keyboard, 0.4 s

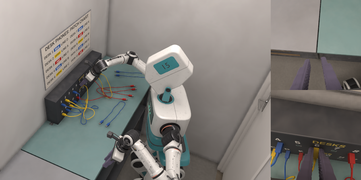R -219 1315 1505, -52 83 20, 37 0 93, 13. L -3 1257 841, -40 91 7, 16 0 99, 28. Camera 1472, 8 66 75, 99 -12 0

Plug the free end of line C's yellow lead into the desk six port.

R> d10 s4 z15
